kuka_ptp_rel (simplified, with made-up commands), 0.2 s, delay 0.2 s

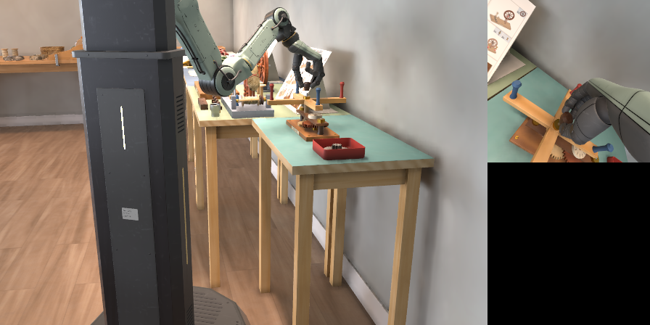R joints 30 26 104 -21 -98 28, 580 -350 970, -1 0 -100, 40 -91 -1, 20, tips 20 37 148, 31 76 150, 8 75 150, -13 51 67. Torso joints 650. Base. Camera -1243 -601 1216, 92 25 -29, 26 -97 -1

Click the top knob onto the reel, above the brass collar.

PTP_REL {A1 0.01, A2 -0.02, A3 0.07, A4 0.01, A5 -0.03, A6 -0.02}
GRIP(5.1)
